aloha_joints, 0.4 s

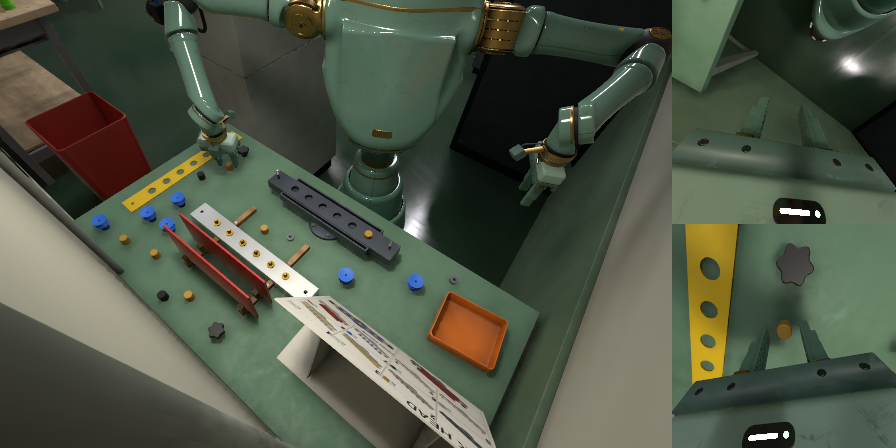R joints -12 99 -32 115 94 -58 42, 230 -482 881, -14 -1 -99, -2 100 -1, 42. L joints 115 82 -121 126 -123 96 -80, 342 374 1030, 0 0 -100, -100 8 0, 42. Torso joints 400. Base. Camera 964 -22 1657, -58 -8 -81, -16 99 2
[2.006, 1.439, -2.106, 2.201, -2.145, 1.671, -1.401, 0.39, -0.206, 1.724, -0.563, 2.010, 1.649, -1.018, 0.736, 0.38, 0.400, 0.000, 0.000, 0.000]

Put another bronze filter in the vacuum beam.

[2.006, 1.439, -2.106, 2.201, -2.145, 1.670, -1.401, 0.39, -0.210, 1.704, -0.557, 2.004, 1.633, -1.028, 0.744, 0.38, 0.400, 0.000, 0.000, 0.000]
